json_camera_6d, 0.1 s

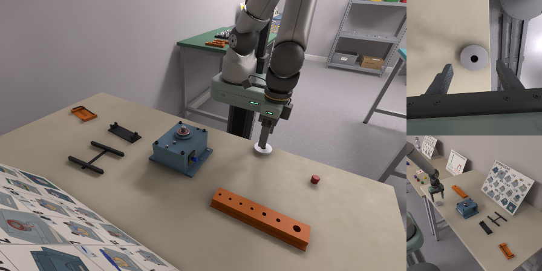R 188 2 632, -4 81 59, 48 -50 72, 72. Base. Camera 421, 4 -81 -59
{"arm": {"position": [0.188, 0.002, 0.632], "rotation": [-0.875, -0.313, 0.371, 0.483, -0.499, 0.720], "gripper": 0.072}, "base": [0.000, 0.000, 0.000]}

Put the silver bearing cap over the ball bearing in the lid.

{"arm": {"position": [0.188, 0.005, 0.634], "rotation": [-0.875, -0.310, 0.372, 0.483, -0.499, 0.720], "gripper": 0.072}, "base": [0.000, 0.000, 0.000]}
